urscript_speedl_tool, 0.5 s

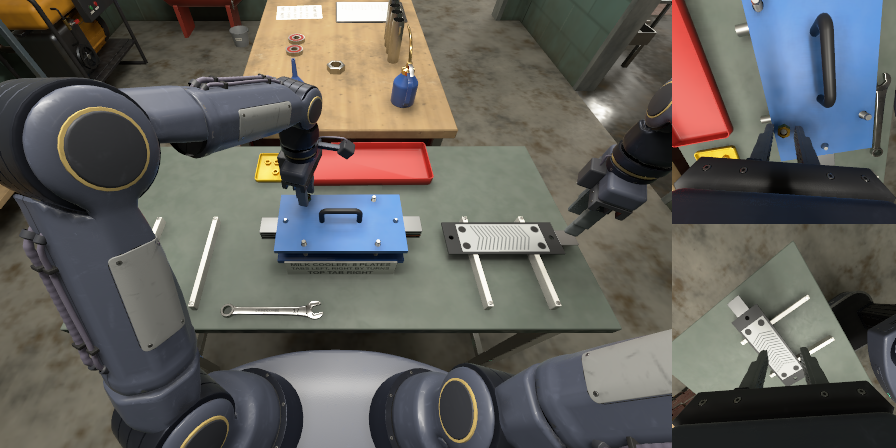R 429 437 316, 0 100 0, -50 0 -87, 45. L -66 509 433, 0 100 0, -27 0 -96, 29. Base. Head 0 55. Camera 1452, 0 82 57, 100 0 0

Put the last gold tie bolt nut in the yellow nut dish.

speedl(in_tool([0.000, 0.000, 0.000, 0.00, 0.00, 0.00]), a=5) # right
rq_move(151) # right
speedl(in_tool([-0.001, 0.000, -0.001, 0.00, 0.00, -0.39]), a=5) # left
rq_move(255) # left
set_base([0.000, 0.000, 0.000])
set_head([0.00, 0.00])
